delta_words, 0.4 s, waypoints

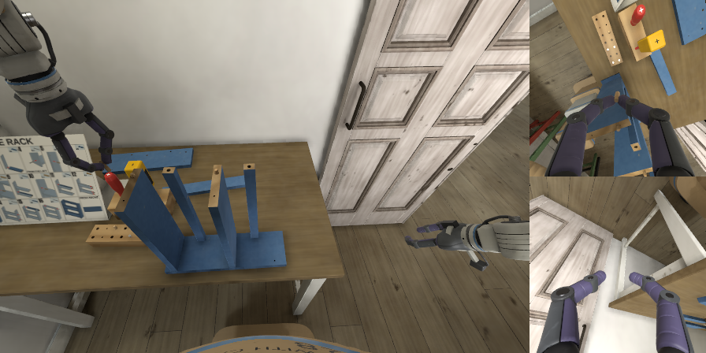R 446 589 293, -18 86 48, -87 9 -49, 34, tips 0 -26 146, 0 25 146. L -334 309 316, 1 100 1, 31 -1 95, 2, tips 0 8 145, 0 -11 146. Base. Camera 674, 0 75 66, 100 0 0

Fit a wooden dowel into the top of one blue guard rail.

R right 1 open 1t500499500i500500501 L right 105 up 23 near 6 tipnear 1 cw 7 close 2t500488494i500519491
